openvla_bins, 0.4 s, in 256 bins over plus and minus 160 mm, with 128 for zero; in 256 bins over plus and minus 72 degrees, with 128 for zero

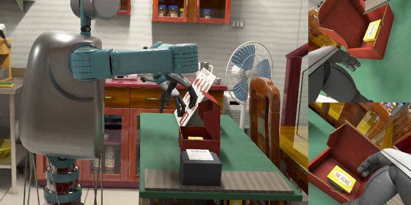R 99 5 1698, -9 96 27, 100 9 1, 72, tips 15 3 124, 21 90 125, 4 90 125. L 73 44 1940, -3 98 19, -78 -14 62, 90, tips 15 6 124, 21 -100 125, 4 -99 125. Base. Camera 510, 4 -98 -19

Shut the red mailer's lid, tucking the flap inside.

128 100 117 146 127 135 191 128 128 128 128 128 128 128 128 128 128 128 128 128 128 128 241 128 128 128 128 128 128 128 128 128 128 128 128
